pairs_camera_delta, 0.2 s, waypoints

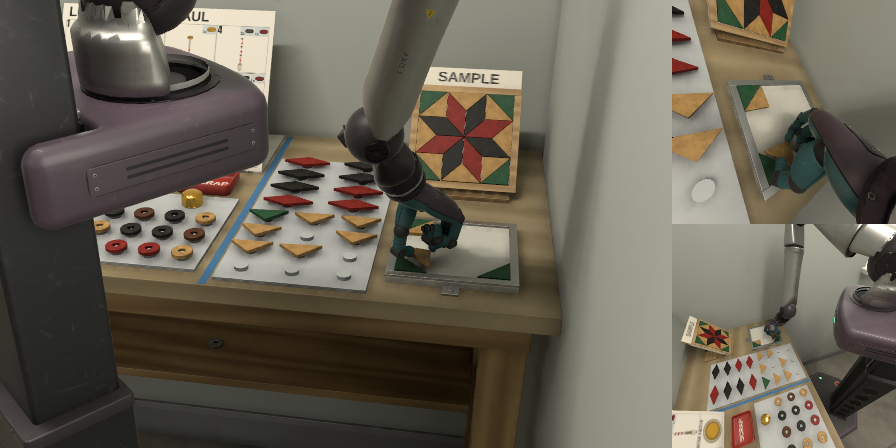R 125 47 1194, -6 90 43, 86 -17 48, 16, tips 17 24 106, 17 68 108, 6 43 69, -10 41 62, -21 40 56. Base. Camera 608, 0 -89 -46

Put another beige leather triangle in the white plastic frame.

position x=+0 y=+7 z=+4 rotation rx=-0.7 ry=-0.3 rz=+0.7 grip=-1 thumb thumb_x=+0 thumb_y=+1 thumb_z=-1 index index_x=+0 index_y=-3 index_z=-1 middle middle_x=+0 middle_y=+0 middle_z=+0 ring ring_x=+0 ring_y=+0 ring_z=+0 little little_x=+0 little_y=+0 little_z=+0 | base forward=+1 left=+0 turn_left=+0.0
